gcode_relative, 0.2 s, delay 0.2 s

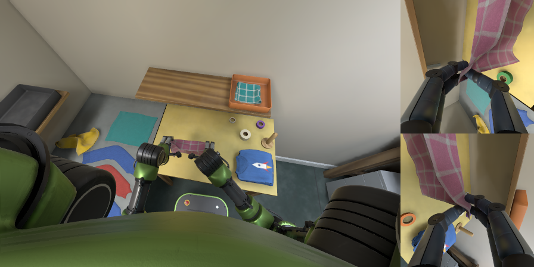R 385 0 267, 81 0 -59, 59 0 81, 0, tips 0 -3 145, 12 4 147, -12 3 147. L 385 200 267, 81 0 -59, -59 0 -81, 0, tips 0 3 141, 12 -6 145, -12 -4 145. Base. Camera 94 9 957, 45 6 -89, 13 -99 0

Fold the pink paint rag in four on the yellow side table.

T2 G91 G1 X0.0 Y0.0 Z0.0 A0.0 B0.0 C0.0 S0.1
